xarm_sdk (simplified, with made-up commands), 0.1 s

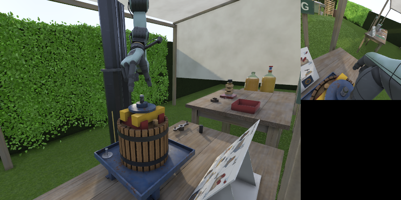R 218 -450 421, 23 -7 -97, -27 -96 1, 82, tips 19 -13 147, 20 125 148, 8 51 93, -13 48 80. Base. Camera 412 -1020 519, -25 93 -26, 97 25 -3
arm.set_servo_cartesian([217.9, -449.6, 421.3, 179.6, -13.8, -15.4])
arm.set_gripper_position(608)
arm.move_thumb(19.4, -13.2, 147.4)
arm.move_index(19.7, 125.3, 148.0)
arm.move_middle(7.8, 51.4, 93.5)
arm.move_ring(-13.4, 48.1, 79.6)
base.move(0.0, 0.0, 0.0)

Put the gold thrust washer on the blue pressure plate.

arm.set_servo_cartesian([217.9, -449.7, 421.3, 179.5, -13.9, -15.5])
arm.set_gripper_position(613)
arm.move_thumb(19.5, -13.2, 147.5)
arm.move_index(19.9, 125.5, 148.0)
arm.move_middle(7.7, 52.6, 89.8)
arm.move_ring(-13.4, 48.1, 79.7)
